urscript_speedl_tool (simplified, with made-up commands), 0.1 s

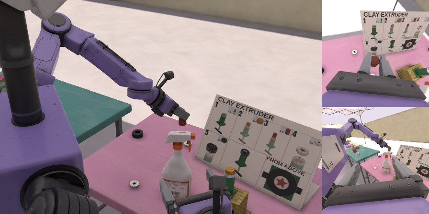R 54 508 616, -26 7 96, 96 -8 26, 94. L 74 628 1134, 68 64 35, 45 0 -89, 26. Base. Camera 875, 0 47 88, 100 0 0

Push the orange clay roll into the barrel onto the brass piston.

right: speedl(in_tool([0.000, 0.000, 0.000, 0.00, 0.00, 0.00]), a=5)
right: rq_move(0)
left: speedl(in_tool([0.078, 0.221, -0.014, -0.11, -0.02, 0.15]), a=5)
left: rq_move(191)
set_base([0.000, 0.000, 0.00])
